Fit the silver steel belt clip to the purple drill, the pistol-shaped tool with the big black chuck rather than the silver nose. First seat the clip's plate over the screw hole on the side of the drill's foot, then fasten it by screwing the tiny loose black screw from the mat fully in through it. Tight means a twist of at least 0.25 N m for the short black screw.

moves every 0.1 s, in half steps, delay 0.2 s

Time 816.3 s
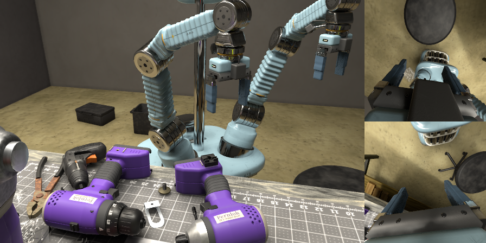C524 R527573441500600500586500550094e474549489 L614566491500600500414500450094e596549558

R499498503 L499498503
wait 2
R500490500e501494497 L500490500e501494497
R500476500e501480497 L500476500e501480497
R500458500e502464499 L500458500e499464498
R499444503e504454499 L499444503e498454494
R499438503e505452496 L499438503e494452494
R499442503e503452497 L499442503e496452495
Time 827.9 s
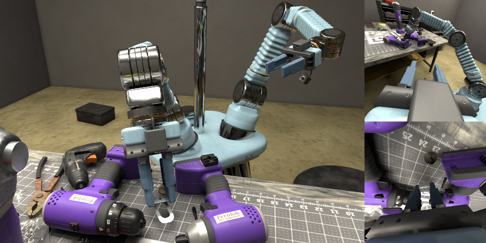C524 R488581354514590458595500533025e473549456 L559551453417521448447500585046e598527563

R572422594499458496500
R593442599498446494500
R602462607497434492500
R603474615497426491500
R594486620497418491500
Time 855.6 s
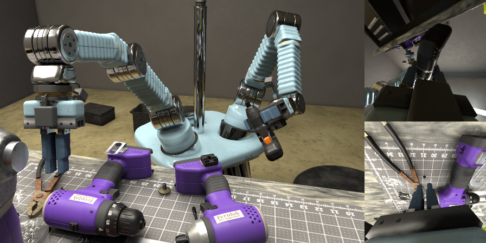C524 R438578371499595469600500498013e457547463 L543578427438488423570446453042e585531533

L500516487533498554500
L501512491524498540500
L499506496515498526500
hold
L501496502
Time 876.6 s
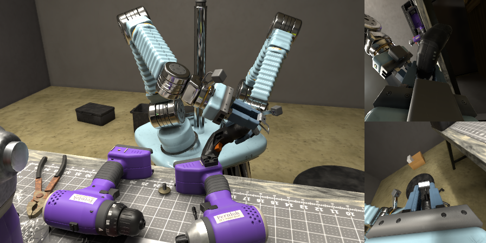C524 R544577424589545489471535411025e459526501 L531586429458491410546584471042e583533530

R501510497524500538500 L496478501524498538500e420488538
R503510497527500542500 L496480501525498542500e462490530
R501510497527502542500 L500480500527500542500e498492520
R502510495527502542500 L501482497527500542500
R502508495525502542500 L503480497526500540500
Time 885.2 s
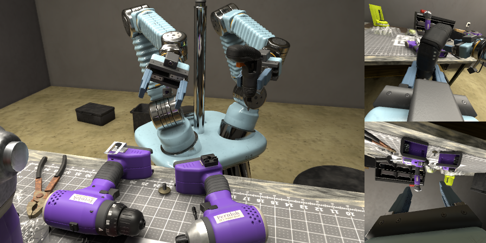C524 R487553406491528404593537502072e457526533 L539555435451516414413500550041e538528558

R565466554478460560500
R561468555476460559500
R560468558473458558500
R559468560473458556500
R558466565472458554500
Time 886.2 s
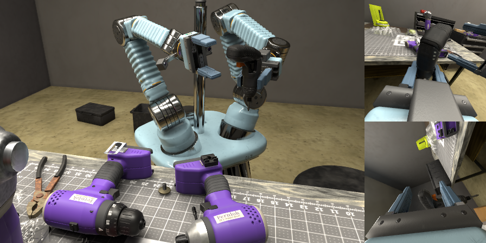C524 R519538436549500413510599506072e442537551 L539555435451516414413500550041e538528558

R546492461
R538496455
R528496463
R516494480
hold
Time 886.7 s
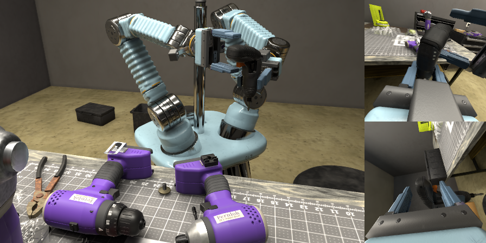C524 R530536431557501418500600500072e442533538 L539555435451516414413500550041e538528558

hold
hold
hold
R501496504500500500460
R501496504500500500460
R501496502500500500460
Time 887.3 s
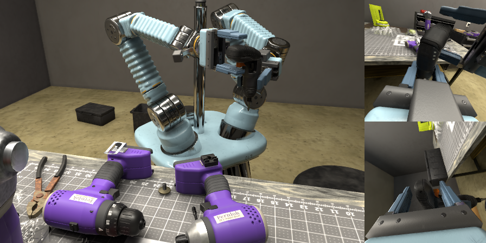C524 R532536428557500418500600500070e443532534 L539555435451516414413500550041e538528558

R499494503498500501460
R501496502498500501490
R501496502498500501490
R501496502498500501490
hold
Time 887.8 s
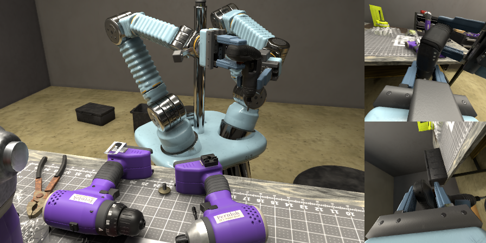C524 R532536429558500418500600500046e443532534 L539555435451516414413500550041e538528558

L501496504500500500529
hold
hold
hold
hold
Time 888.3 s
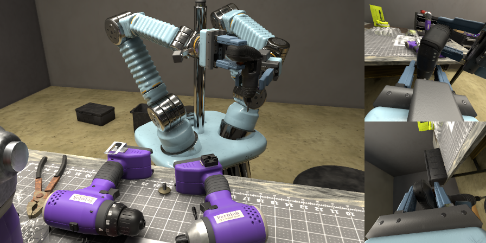C524 R532536428558500418499600500046e442532534 L539554435451516414413500549059e538528558

hold
hold
hold
hold
hold
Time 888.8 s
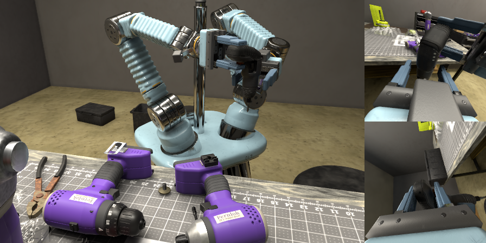C524 R532536428558500418499600500046e442532534 L539555435451516414413500550070e538528558

R499494504
hold
hold
R501494502
hold
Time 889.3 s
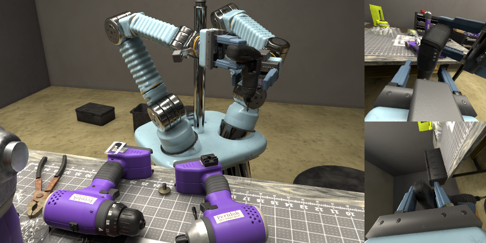C524 R532536429558500418499600500046e442532534 L539555435451516414413500550070e538528558

hold
hold
hold
hold
hold
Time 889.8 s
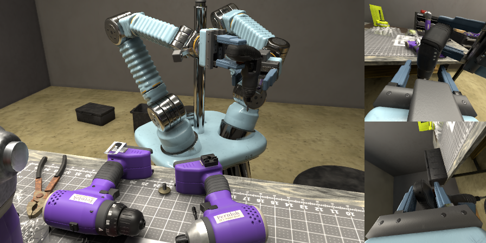C524 R532536429558500418499600500046e442532534 L539555435451516414413500550070e538528558

hold
hold
hold
hold
hold
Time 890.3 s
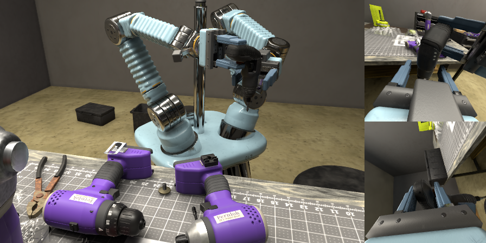C524 R532536429558500418499600500046e442532534 L539555435451516414413500550070e538528558

hold
hold
hold
hold
hold
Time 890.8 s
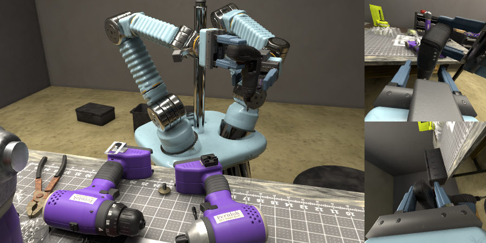C524 R532536429558500418499600500046e442532534 L539555435451516414413500550070e538528558

hold
hold
hold
hold
hold
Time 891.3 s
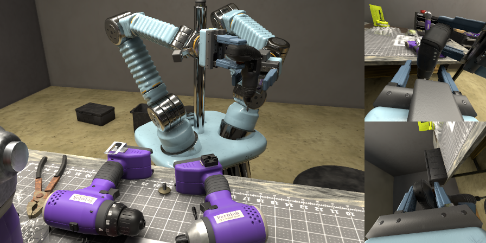C524 R532536429558500418499600500046e442532534 L539555435451516414413500550070e538528558

hold
hold
hold
hold
hold
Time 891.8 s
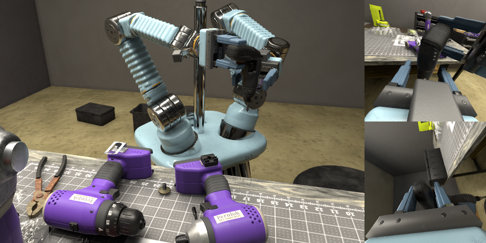C524 R532536429558500418499600500046e442532534 L539555435451516414413500550070e538528558

hold
hold
hold
hold
hold
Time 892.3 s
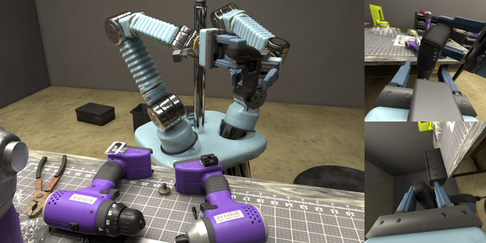C524 R532536429558500418499600500046e442532534 L539555435451516414413500550070e538528558

hold
hold
hold
hold
hold
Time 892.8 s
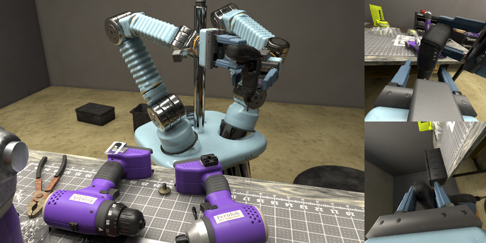C524 R532536429558500418499600500046e442532534 L539555435451516414413500550070e538528558

hold
hold
hold
hold
hold
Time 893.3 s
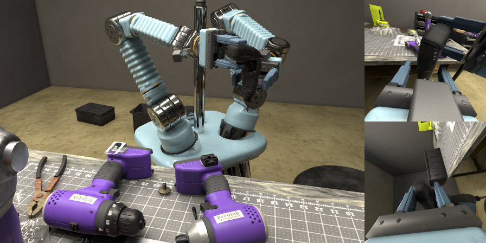C524 R532536429558500418499600500046e442532534 L539555435451516414413500550070e538528558

hold
hold
hold
hold
hold
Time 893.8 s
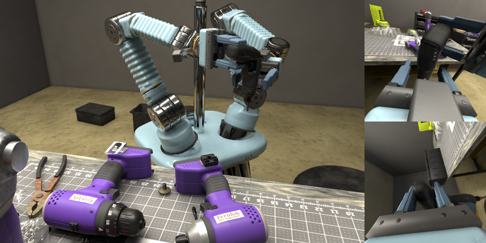C524 R532536429558500418499600500046e442532534 L539555435451516414413500550070e538528558

hold
hold
hold
hold
hold
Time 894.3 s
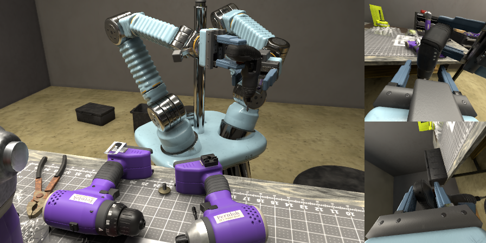C524 R532536429558500418499600500046e442532534 L539555435451516414413500550070e538528558

hold
hold
hold
hold
hold
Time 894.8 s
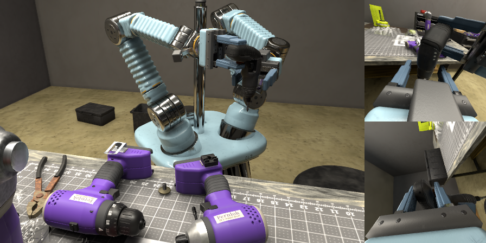C524 R532536429558500418499600500046e442532534 L539555435451516414413500550070e538528558

hold
hold
hold
hold
hold
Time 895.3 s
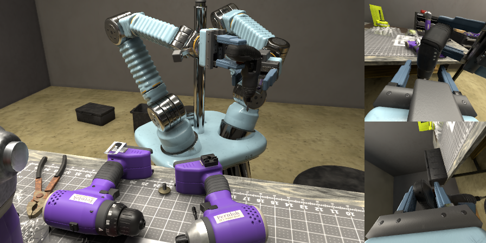C524 R532536429558500418499600500046e442532534 L539555435451516414413500550070e538528558

hold
hold
hold
hold
hold
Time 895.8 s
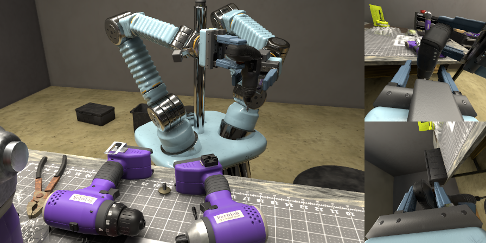C524 R532536429558500418499600500046e442532534 L539555435451516414413500550070e538528558

hold
hold
hold
hold
hold
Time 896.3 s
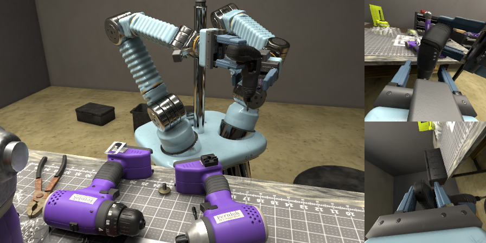C524 R532536429558500418499600500046e442532534 L539555435451516414413500550070e538528558

hold
hold
hold
L507494514
R500494500 L516492528
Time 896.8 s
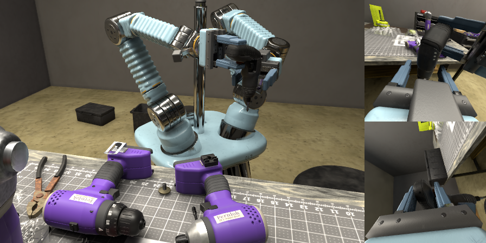C524 R532536429558500418499600500046e442532534 L539555435451516414413500550070e538528558

R492494488 L528488550
R481494470 L535486560
R465484442501496497500e469510445 L531486555
R453472419501494497500e460514427 L522490539
R442456399502490499500e463516417 L512494521
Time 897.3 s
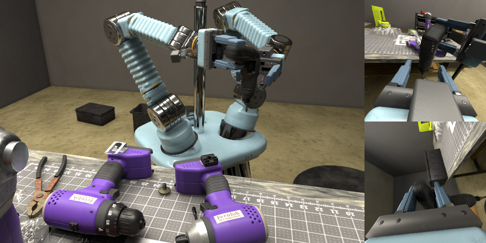C524 R530535426558500418499600500046e441532531 L543553443451516414413500549070e542526565

R438448399500488500500
R429452397499486498500
R418466401501486497500
R404480406502486499500
R397490415502486499500
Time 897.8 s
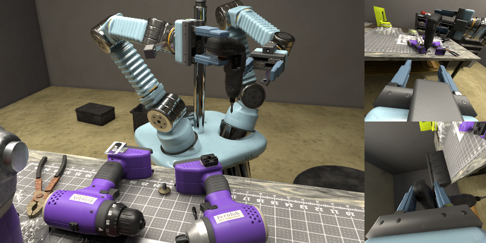C524 R517527403565501424499600501046e435535513 L546552448451516414413500549070e544525570

R390496425501486497500
R383496434501486497500
R374496446501486497500e503516442
R371496457500488500500e482536434
R375500469502488499500
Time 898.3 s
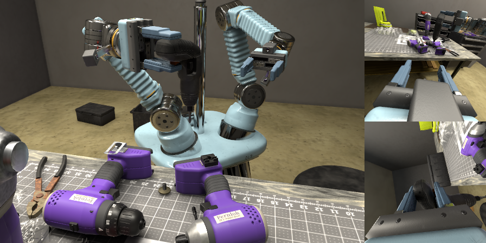C524 R489525380576502434500600503046e435538496 L546552448451516414413500549070e544525570

R384506476502488499500
R415512485501492497500
R444516490501494497500
R474520498e494512487
R490522501
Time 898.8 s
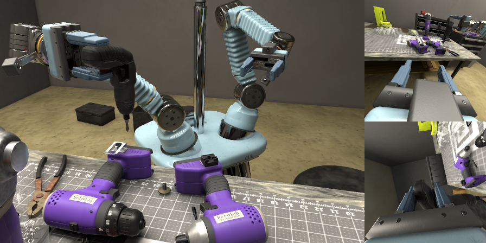C524 R464527374581503442499600504046e429548484 L546552448451516414413500549070e544525570

R499514503
hold
hold
R501494504
hold
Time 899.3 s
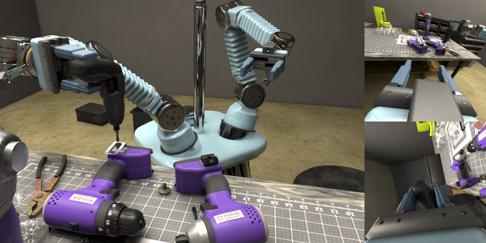C524 R460531373582502443500600504046e428550483 L546552448451516414413500550070e544525570

hold
hold
hold
hold
hold
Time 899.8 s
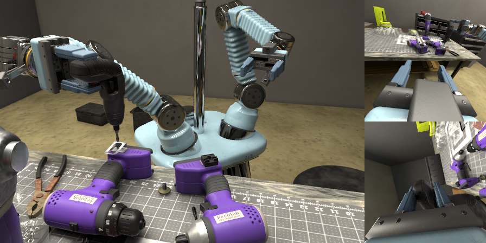C524 R460531373582502443500600504046e428550483 L546552448451516414413500550070e544525570

hold
hold
hold
hold
hold
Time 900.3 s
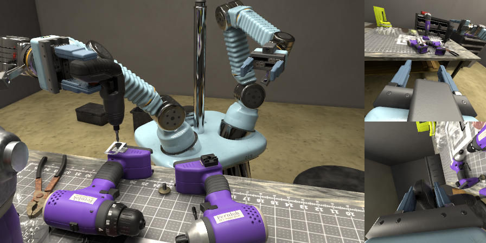C524 R460531373582502443500600504046e428550483 L546552448451516414413500550070e544525570

hold
hold
hold
hold
hold
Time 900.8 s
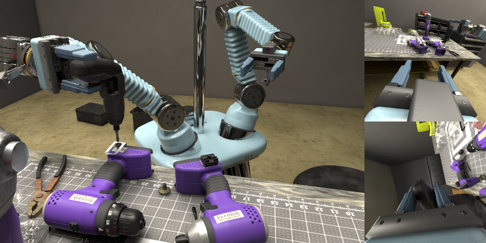C524 R461531373582502443500600504046e428550483 L546552448451516414413500550070e544525570

hold
hold
hold
hold
hold
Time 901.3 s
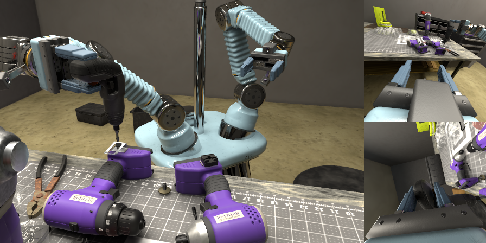C524 R461531373582502443500600504046e428550483 L546552448451516414413500550070e544525570

R503500503
R506504504
R504506505
R504506505
hold
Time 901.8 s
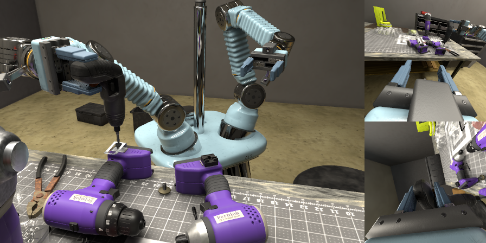C524 R461532373582502443500600504046e428550483 L546552448451516414413500550070e544525570

hold
hold
hold
hold
hold
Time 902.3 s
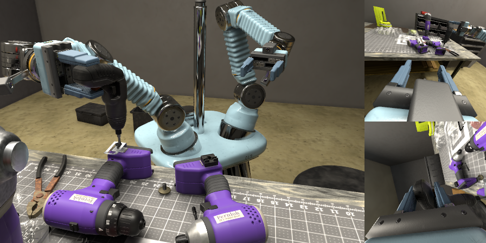C524 R461534373582502443500600504046e427550484 L546552448451516414413500550070e544525570

hold
hold
hold
hold
hold
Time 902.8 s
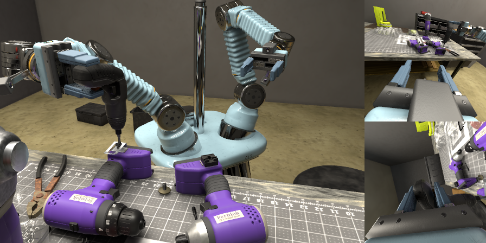C524 R461534373582502443500600504046e427550484 L546552448451516414413500550070e544525570

hold
hold
hold
hold
hold
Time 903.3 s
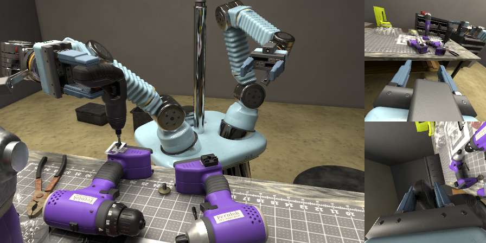C524 R461534373582502443500600504046e427550484 L546552448451516414413500550070e544525570

hold
hold
hold
hold
hold
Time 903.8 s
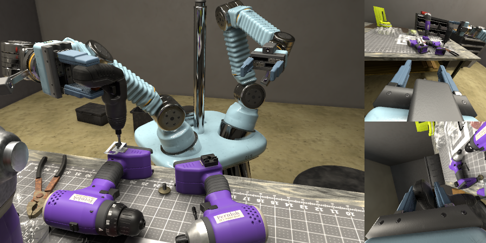C524 R461534373582502443500600504046e427550484 L546552448451516414413500550070e544525570

hold
hold
hold
hold
hold
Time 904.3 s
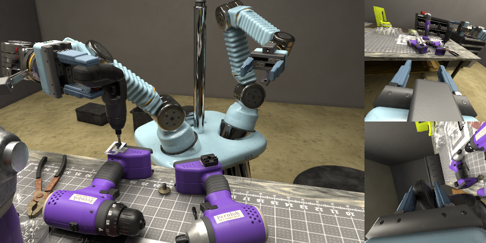C524 R461534373582502443500600504046e427550484 L546552448451516414413500550070e544525570

hold
hold
hold
hold
hold
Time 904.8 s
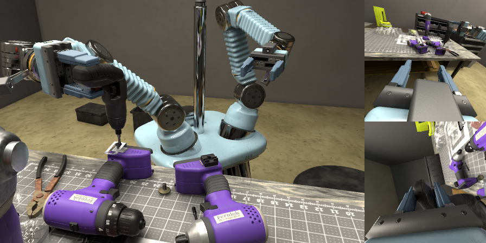C524 R461534373582502443500600504046e427550484 L546552448451516414413500550070e544525570

hold
hold
hold
hold
hold
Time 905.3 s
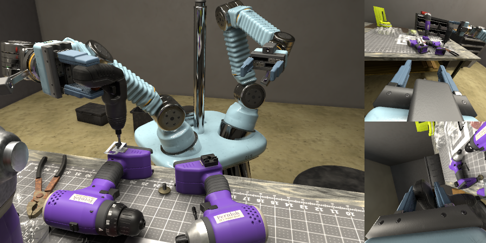C524 R461534373582502443500600504046e427550484 L546552448451516414413500550070e544525570

hold
hold
hold
hold
hold
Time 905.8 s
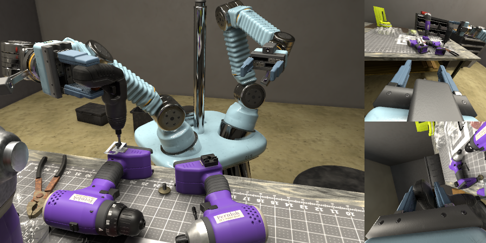C524 R461534373582502443500600504046e427550484 L546552448451516414413500550070e544525570

hold
hold
hold
hold
hold
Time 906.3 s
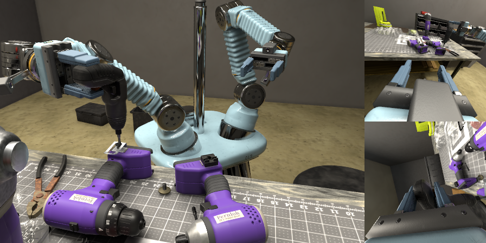C524 R461534373582502443500600504046e427550484 L546552448451516414413500550070e544525570

hold
hold
hold
hold
hold
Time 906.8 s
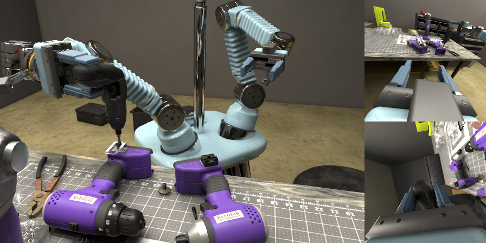C524 R461534373582502443500600504046e427550484 L546552448451516414413500550070e544525570

hold
hold
hold
hold
R499494503
